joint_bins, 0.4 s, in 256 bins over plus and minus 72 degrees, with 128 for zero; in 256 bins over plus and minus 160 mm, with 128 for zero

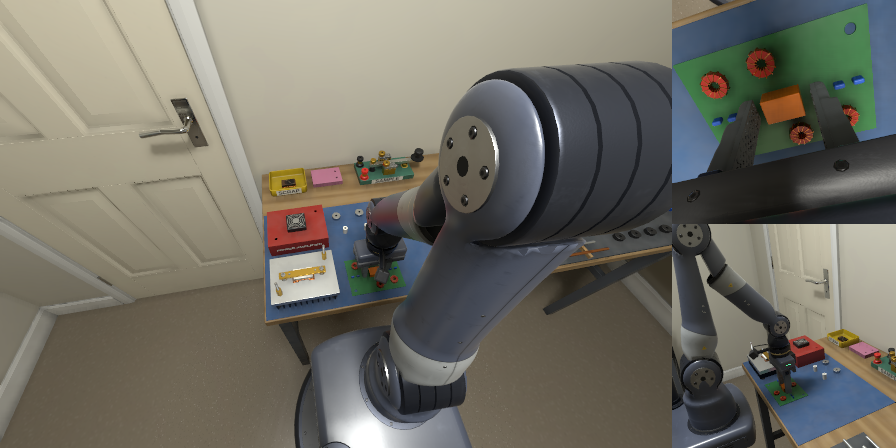R joints 2 14 128 0 39 -3, 303 -10 18, 0 -1 -100, -2 100 -1, 44. Torso joints 408. Base. Camera 14 141 624, 60 -10 -80, -17 -99 0

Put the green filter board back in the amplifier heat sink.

128 128 129 128 127 128 48 128 128 128 128
